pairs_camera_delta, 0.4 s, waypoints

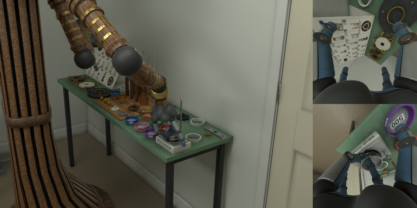R 53 151 1982, 15 86 49, 77 -42 49, 0, tips 0 -8 178, 116 0 177, 0 8 178, -115 0 177. L -392 -312 2651, 19 56 81, 11 81 -58, 195, tips 0 110 179, 110 0 179, 0 -110 179, -110 0 179. Base. Camera 951, 0 -93 -37

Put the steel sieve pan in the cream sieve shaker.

R: position x=-2 y=+3 z=+1 rotation rx=-1.7 ry=-0.8 rz=+1.9 grip=+1 thumb thumb_x=+0 thumb_y=+13 thumb_z=-8 index index_x=+0 index_y=+0 index_z=+0 middle middle_x=+0 middle_y=-22 middle_z=-15 ring ring_x=-1 ring_y=+0 ring_z=+0 | L: position x=+0 y=+0 z=+0 rotation rx=+0.0 ry=+0.0 rz=+0.0 | base forward=+0 left=+0 turn_left=+0.0
